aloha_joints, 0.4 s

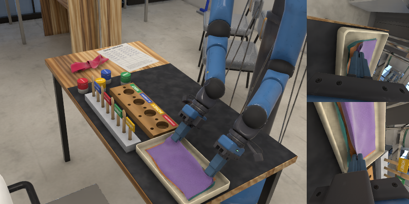R joints -56 27 52 -36 -55 -27, 508 225 39, 65 10 -75, 75 10 66, 3. L joints 35 -7 97 21 -55 -123, 484 413 40, 65 9 -75, 75 11 66, 1. Torso joints 666. Base. Camera 992 987 790, -37 -74 -56, -91 41 6
[0.603, -0.114, 1.694, 0.371, -0.951, -2.151, 0.02, -0.978, 0.480, 0.905, -0.637, -0.956, -0.470, 0.03, 0.666, 0.000, 0.000, 0.000]

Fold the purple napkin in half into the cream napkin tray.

[0.603, -0.115, 1.696, 0.370, -0.952, -2.151, 0.16, -0.977, 0.482, 0.902, -0.633, -0.959, -0.474, 0.16, 0.666, 0.000, 0.000, 0.000]
